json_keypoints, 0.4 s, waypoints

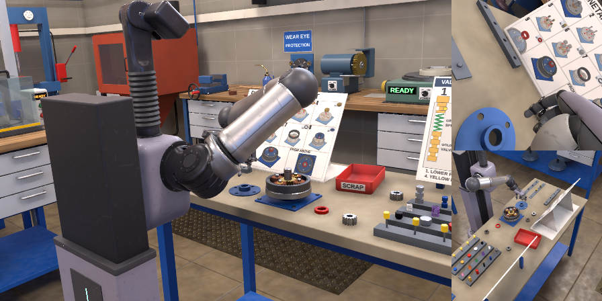R 402 2 872, 0 -1 -100, 97 26 -1, 40, tips 13 3 105, 13 73 105, 5 37 62, -8 34 56. Base. Camera -599 -863 1268, 71 66 -24, 67 -74 -6
{"arm": {"points": [403.0, 2.9, 991.6, 373.7, -5.5, 871.7, 431.2, 9.7, 871.4], "thumb": [12.7, 2.9, 104.5], "index": [12.9, 73.2, 105.2], "middle": [5.2, 36.8, 62.4], "ring": [-8.4, 33.8, 55.5]}, "base": [0.0, 0.0, 0.000]}

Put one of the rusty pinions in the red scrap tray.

{"arm": {"points": [412.5, -58.1, 1041.0, 390.4, -72.2, 921.7, 436.2, -66.2, 921.4], "thumb": [12.7, 12.5, 104.6], "index": [12.9, 64.6, 105.1], "middle": [5.4, 36.5, 63.2], "ring": [-8.3, 33.8, 55.0]}, "base": [0.6, -0.1, 0.000]}
